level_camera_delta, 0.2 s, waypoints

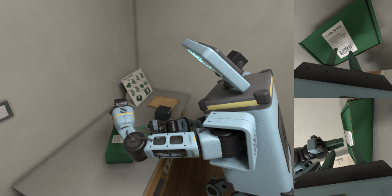R -61 627 793, -98 18 0, 18 98 0, 50. L -157 634 789, 0 100 0, 71 0 71, 35. Base. Camera 754, -1 44 90, 100 2 0

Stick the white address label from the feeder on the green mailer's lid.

R530476499500500500520 L498474464501499500537 B500500500
